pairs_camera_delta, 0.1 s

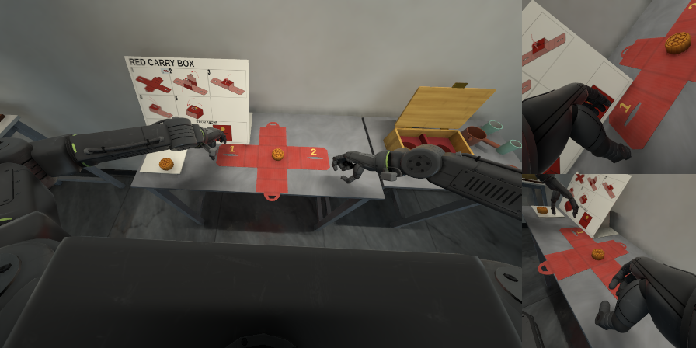R 242 2 548, -38 60 71, -46 -78 42, 12, tips 14 22 91, 14 57 92, 5 36 62, -8 34 56, -18 33 50. L -155 -91 632, 1 47 88, -36 82 -44, 66, tips 13 0 104, 18 -79 106, 4 -78 105, -10 -79 103, -23 -80 90. Base. Camera 1377, 0 -47 -88

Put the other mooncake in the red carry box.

R: position x=+0 y=+0 z=+0 rotation rx=+0.0 ry=+0.1 rz=+0.0 grip=+1 thumb thumb_x=+0 thumb_y=+0 thumb_z=+0 index index_x=+0 index_y=+0 index_z=+0 middle middle_x=+0 middle_y=+0 middle_z=+0 ring ring_x=+0 ring_y=+0 ring_z=+0 little little_x=+0 little_y=+0 little_z=+0 | L: position x=-68 y=+8 z=-4 rotation rx=+0.0 ry=-1.4 rz=-2.6 grip=+1 thumb thumb_x=+0 thumb_y=+0 thumb_z=+0 index index_x=+0 index_y=+0 index_z=+0 middle middle_x=+0 middle_y=+0 middle_z=+0 ring ring_x=+0 ring_y=+0 ring_z=+0 little little_x=+0 little_y=+0 little_z=+0 | base forward=+0 left=+0 turn_left=+0.0
